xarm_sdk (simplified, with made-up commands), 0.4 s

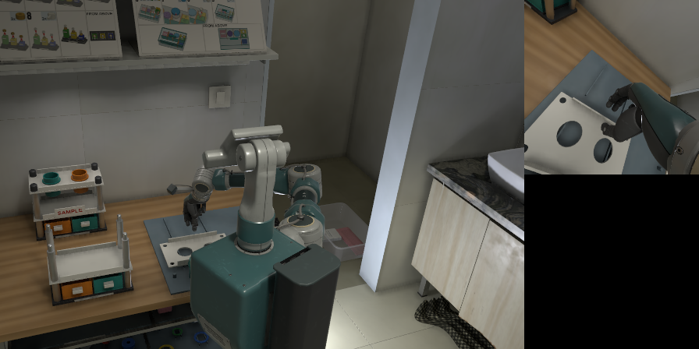R 627 -294 80, -16 7 -98, 92 -35 -18, 32, tips 15 23 124, 24 70 125, 6 70 125, -10 40 66, -21 39 59. Base. Camera -563 638 1092, 61 -64 -47, -70 -72 7
arm.set_servo_cartesian([627.1, -294.3, 80.4, -169.9, -0.7, 68.8])
arm.set_gripper_position(282)
arm.move_thumb(15.3, 23.3, 124.2)
arm.move_index(24.0, 70.1, 125.1)
arm.move_middle(6.4, 70.3, 125.2)
arm.move_ring(-9.9, 40.1, 65.7)
arm.move_little(-21.2, 38.9, 59.4)
base.move(0.0, 0.0, 0.0)

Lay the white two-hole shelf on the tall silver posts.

arm.set_servo_cartesian([628.6, -297.9, 63.5, -170.0, -0.3, 68.3])
arm.set_gripper_position(281)
arm.move_thumb(15.4, 24.1, 124.2)
arm.move_middle(6.4, 70.5, 125.1)
arm.move_ring(-9.9, 40.2, 65.6)
arm.move_little(-21.0, 39.0, 58.7)
base.move(0.1, -0.1, 0.0)
